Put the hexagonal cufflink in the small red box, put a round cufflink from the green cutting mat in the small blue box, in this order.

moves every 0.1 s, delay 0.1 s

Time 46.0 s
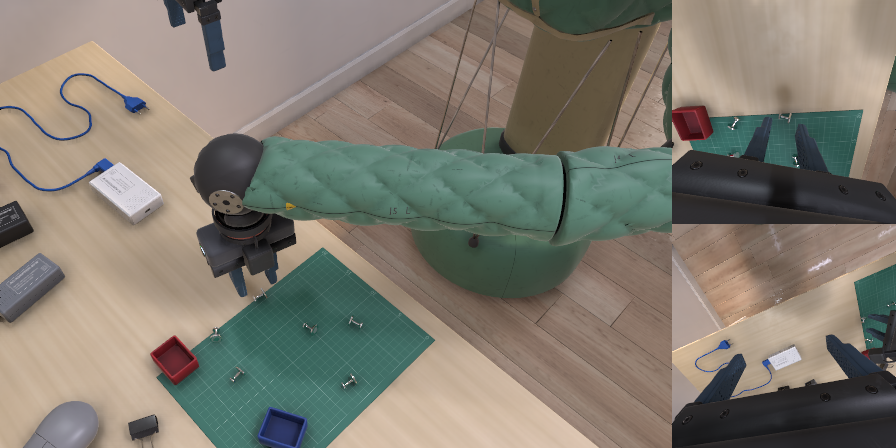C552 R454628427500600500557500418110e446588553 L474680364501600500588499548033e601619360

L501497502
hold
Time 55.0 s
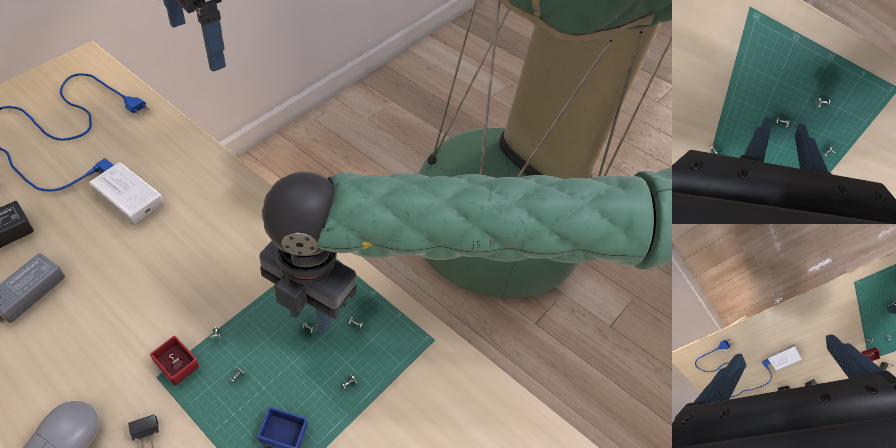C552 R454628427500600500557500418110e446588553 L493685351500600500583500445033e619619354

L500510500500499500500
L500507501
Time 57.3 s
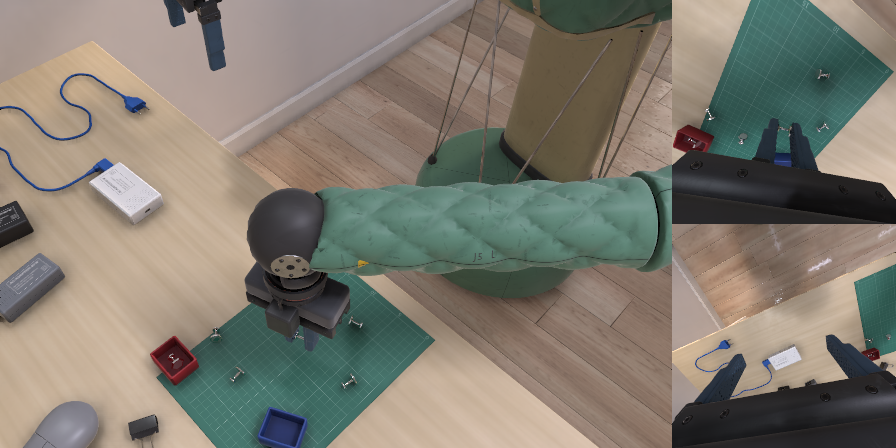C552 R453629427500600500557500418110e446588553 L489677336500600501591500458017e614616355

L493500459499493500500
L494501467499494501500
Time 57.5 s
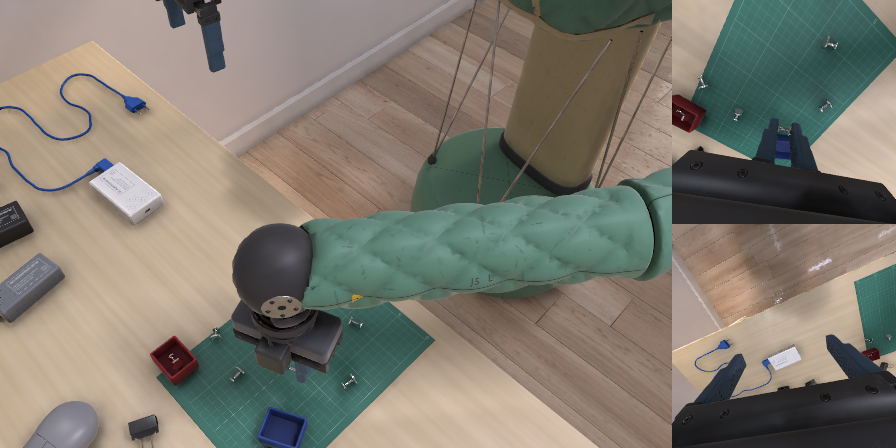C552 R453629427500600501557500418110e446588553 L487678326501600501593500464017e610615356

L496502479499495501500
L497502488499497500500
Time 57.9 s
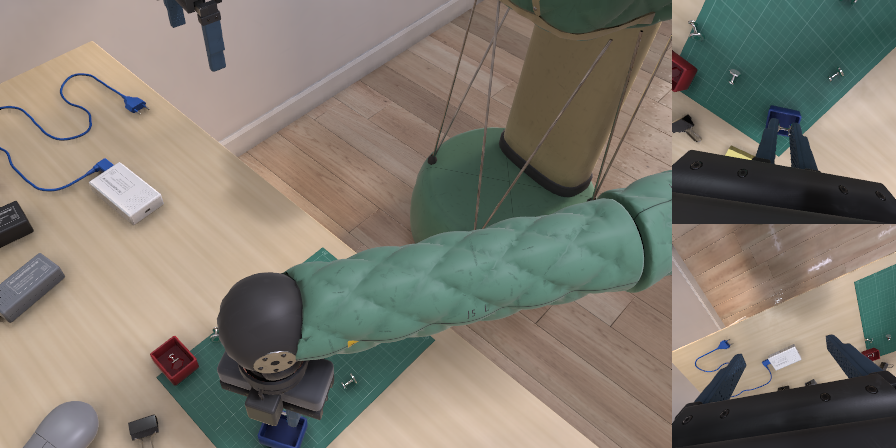C552 R454628427500600500557500418110e446588553 L485679317500600500595500469017e606616357

L501498501
hold
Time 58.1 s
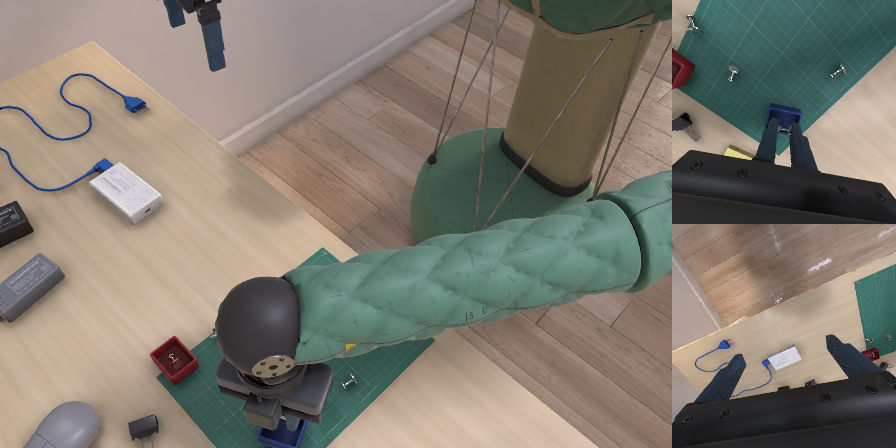C552 R454629427500600500557500418110e446588553 L486680316500600500595500469017e607616357

hold
L500501501
L499505500
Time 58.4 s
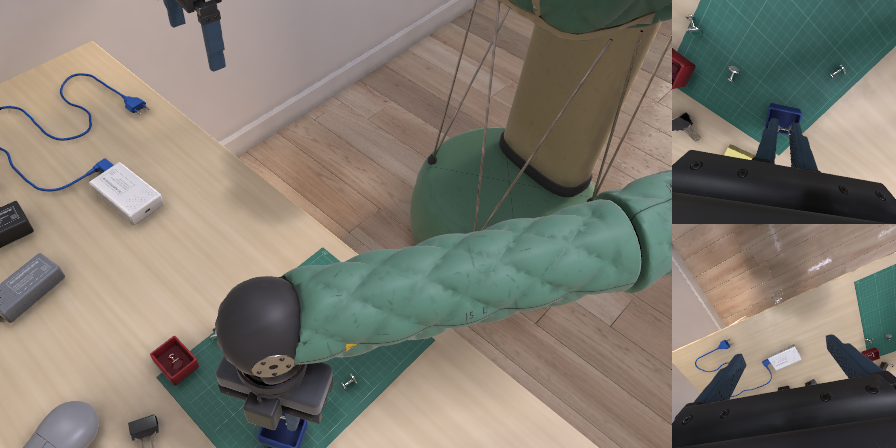C552 R454628427500600500557500418110e446588553 L486680316500600500595500469017e606616357

L499510499
L500512500
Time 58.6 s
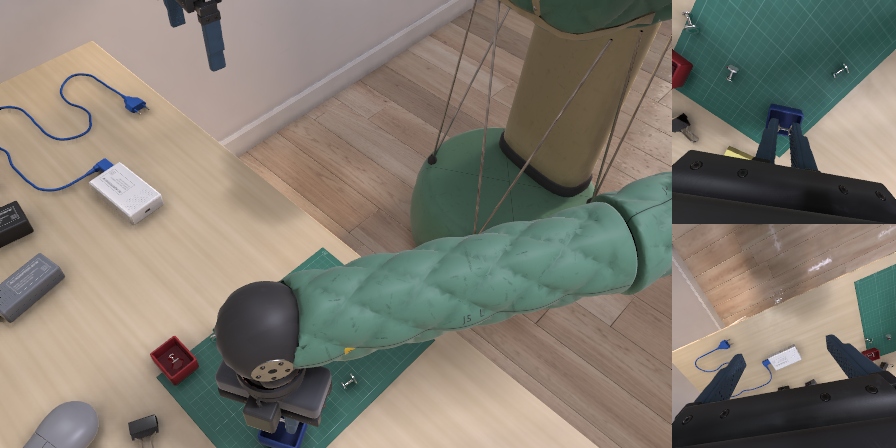C552 R454628427500600500557500418110e446588553 L485682316500600500595500469017e606618358

L501511501
L500508501
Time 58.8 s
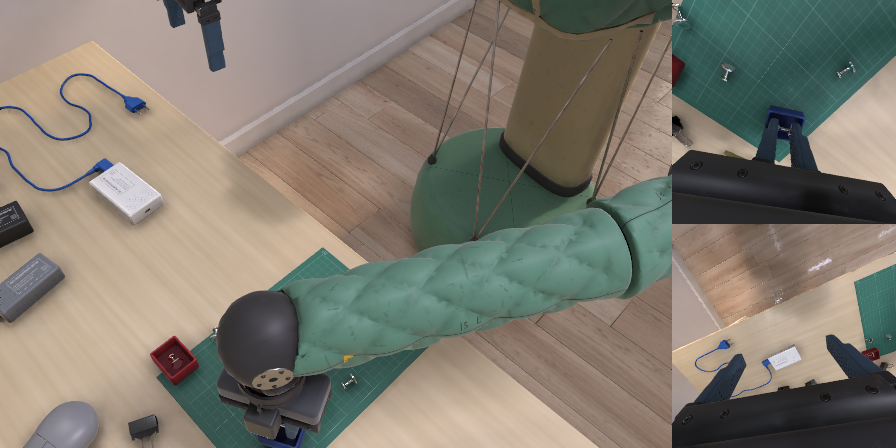C552 R453629427500600500557500418110e446588553 L485686316500600500595500469017e605619358

L500505501
L501502501500500500510
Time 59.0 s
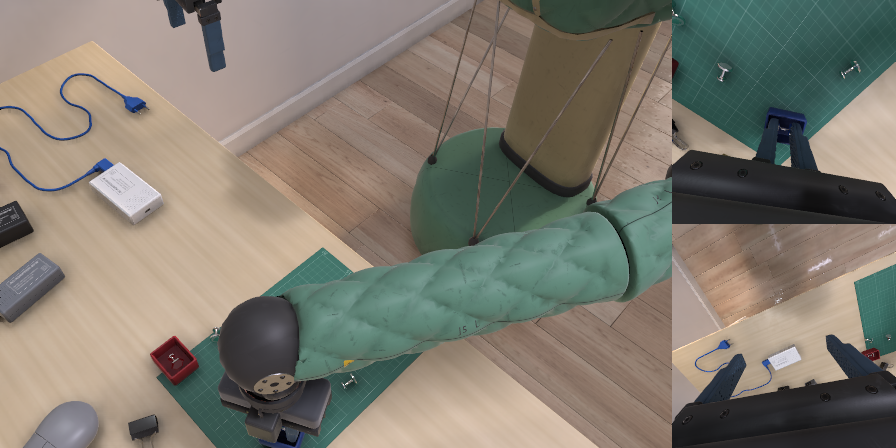C552 R454628427500600500557500418110e446588553 L485687316500600500595500469017e605620358

L501499502500500500504
L500498502
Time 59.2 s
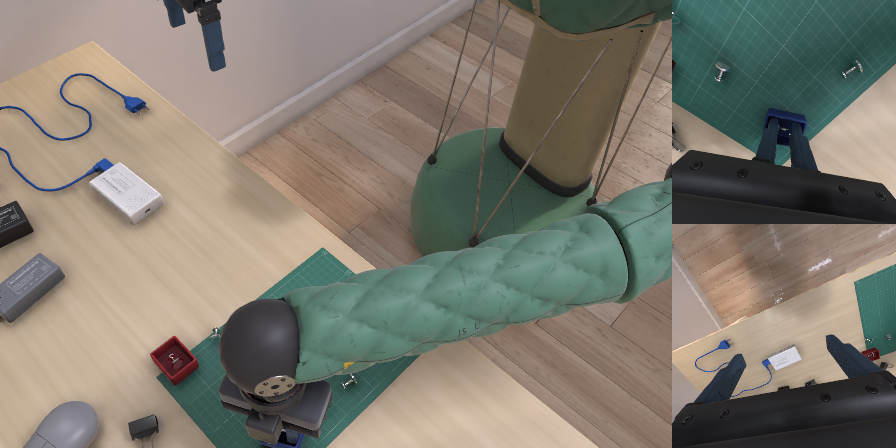C552 R454628427500600500557500418110e446588553 L485688316500600500595500469018e605620358

hold
hold
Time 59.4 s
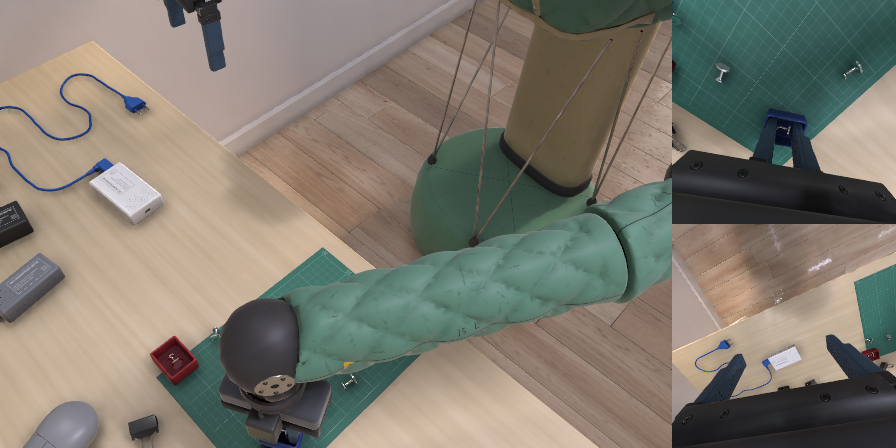C552 R454628427500600500557500418110e446588553 L485688316500600500595500469021e605620358

hold
L501494501
L501489501e488496503
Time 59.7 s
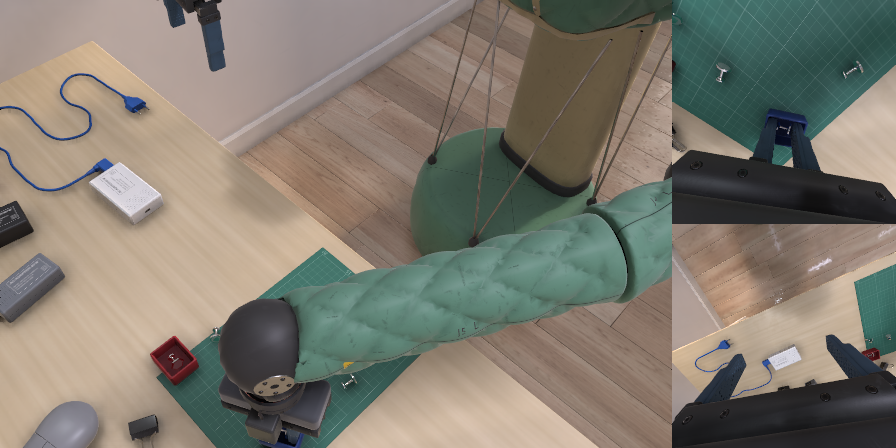C552 R454629427500600500557500418110e446588553 L485688316500600500595500469021e605620358

L501480501e491493503
L501471502499500500503
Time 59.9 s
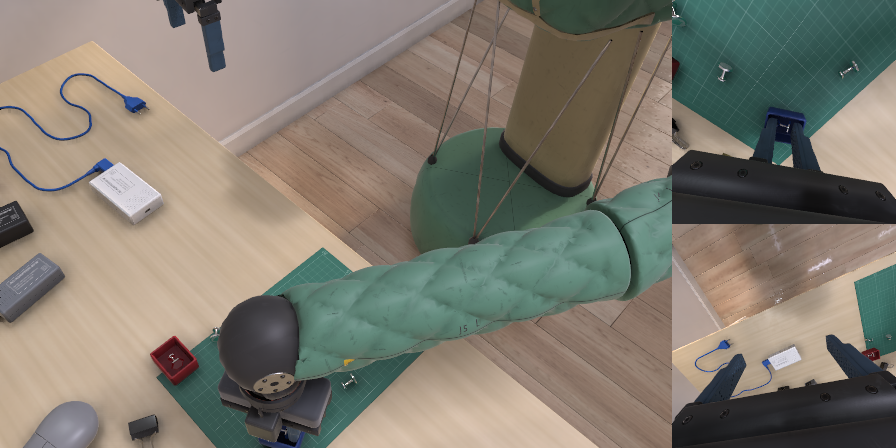C552 R454629427500600500557500418110e446588553 L485684316500600500595500469021e606617358

L504463505
L508459510500500500517
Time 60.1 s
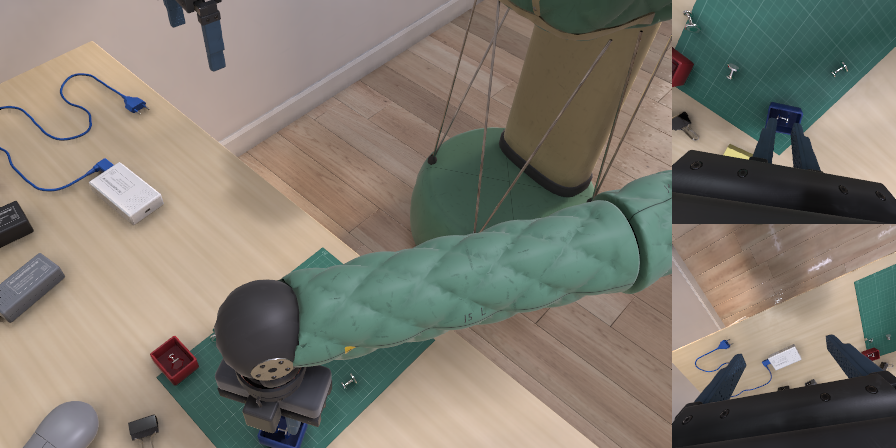C552 R454628427500600500557500418110e446588553 L486676317500600499595499469024e607615357

L514460516
L520465523501500500509e517489496
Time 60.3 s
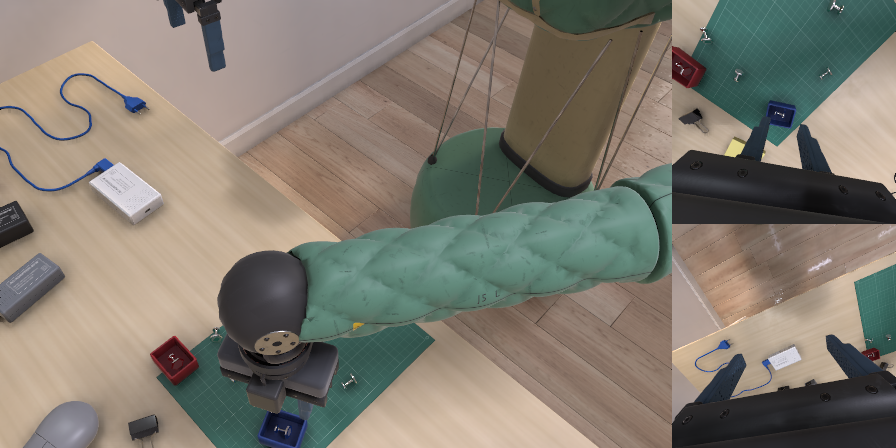C552 R454629427500600500557500418110e446588553 L489667320500600499595500469038e612612356

L521473523
L518477520500500500503
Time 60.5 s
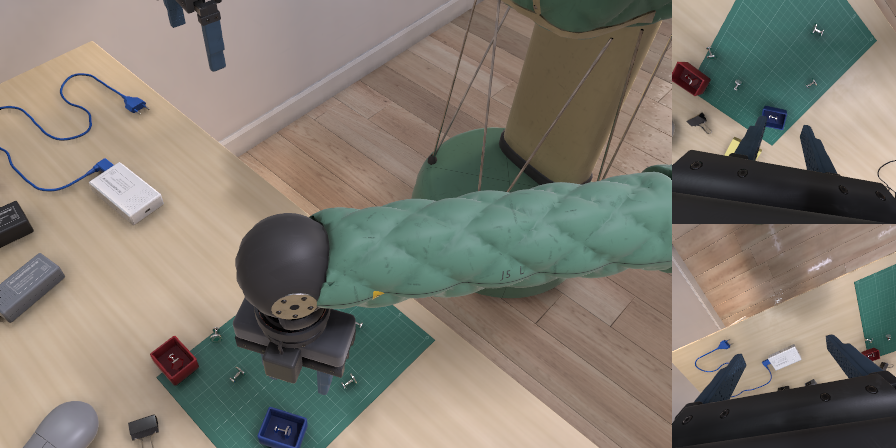C552 R454628427500600500557500418110e446587553 L492663323500600500595500469047e615610355

L512486515
L507491509
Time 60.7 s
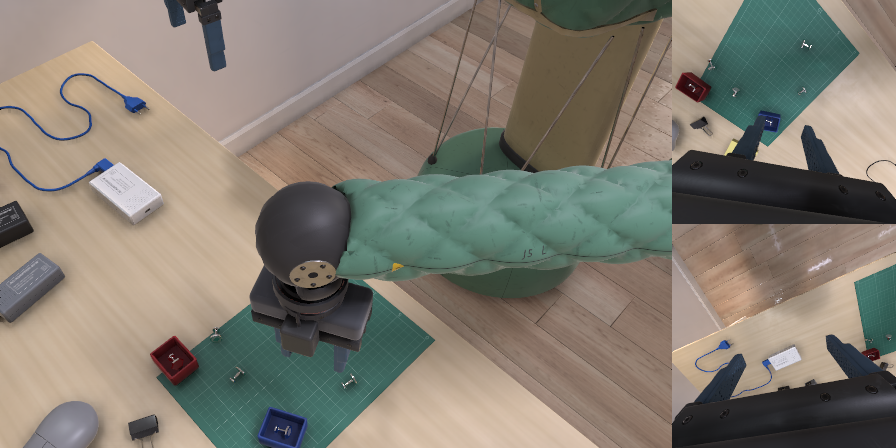C552 R454629427500600500557500418110e446587553 L496658328500600499595500469050e621608354

L504495505
hold
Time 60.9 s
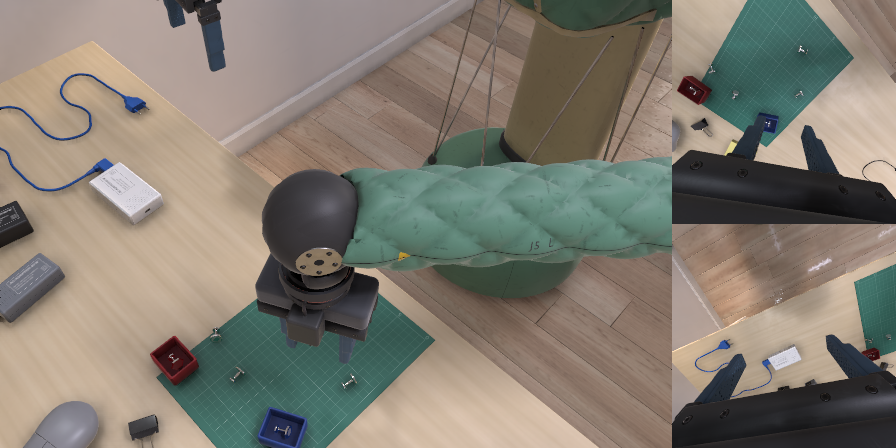C552 R453629427500600500557500418110e446587553 L497658329500600500595500469050e622608353

hold
hold
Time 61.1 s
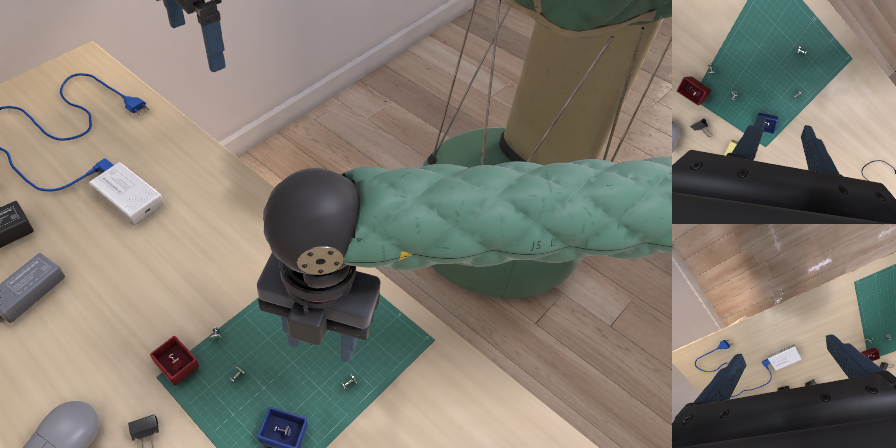C552 R454629427500600500557500418110e446587553 L497658328500600500595500469050e622608353

hold
hold
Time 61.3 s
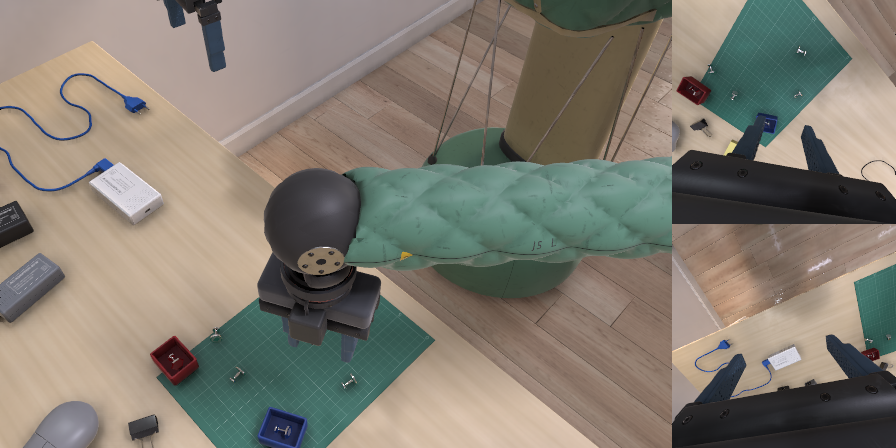C552 R454628427500600500557500418110e446587553 L497658328500600500595500469050e622608353

hold
hold
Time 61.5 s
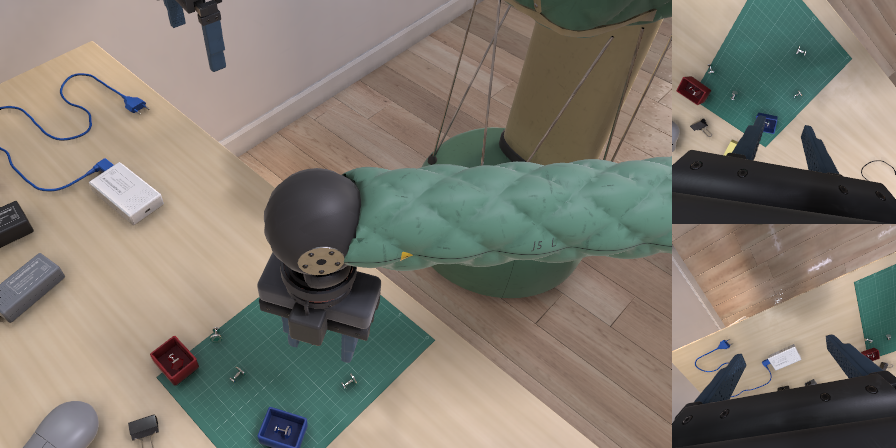C552 R454628427500600500557500418110e446587553 L497658328500600500595500469050e622608353

hold
hold
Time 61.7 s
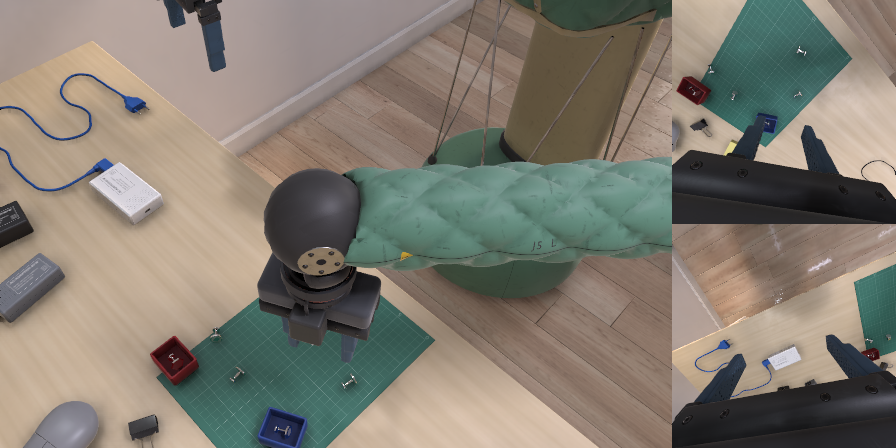C552 R454629427500600500557500418110e446587553 L497658328500600500595500469050e622608353

done
